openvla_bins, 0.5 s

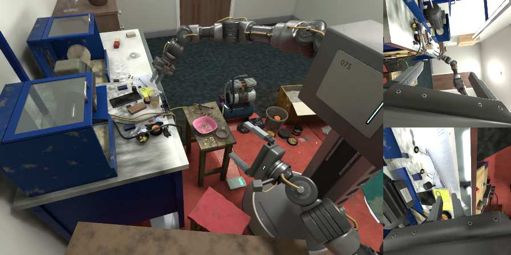R -200 -252 1208, -57 70 42, 74 23 63, 22. L 148 43 677, -61 -57 55, 27 -81 -53, 110. Camera 1456, 0 -70 -72

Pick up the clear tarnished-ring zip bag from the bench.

127 129 129 127 130 128 51 128 128 129 128 128 127 255
